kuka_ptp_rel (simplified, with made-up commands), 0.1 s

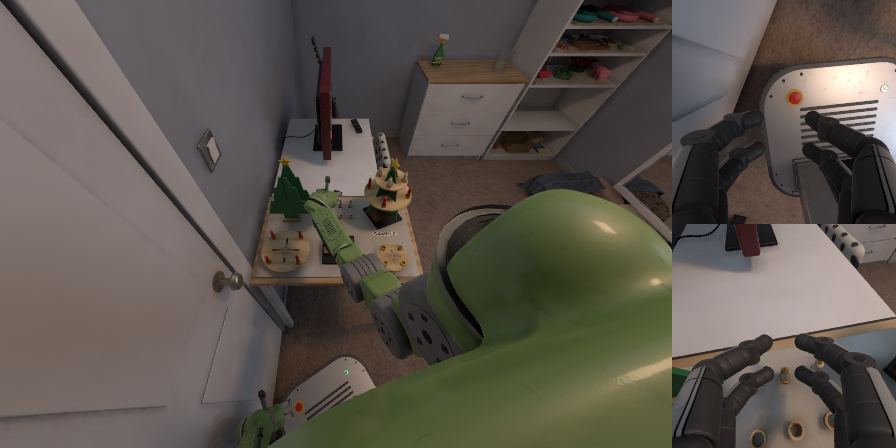R joints 6 14 25 49 -23 -55 156, 707 -381 850, 60 -52 -61, -66 -75 -1, 21, tips 18 -18 147, 18 18 147, -18 18 147, -18 -19 147. L joints -3 -32 28 35 18 -33 87, 155 173 480, 5 -8 -100, -11 -99 8, 39, tips 18 28 147, 18 -28 147, -18 -28 147, -18 28 147. Torso joints 737. Base. Head -31 53. Camera 95 -39 1575, 51 -31 -80, -52 -86 0

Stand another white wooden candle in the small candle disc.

R: PTP_REL {A1 0.33, A2 1.65, A3 -1.31, A4 -1.49, A5 -0.81, A6 1.30, A7 0.22}
R: GRIP(20.8)
L: PTP_REL {A1 -0.05, A2 0.02, A3 0.01, A4 -0.02, A5 -0.01, A6 -0.02, A7 0.07}
L: GRIP(39.6)
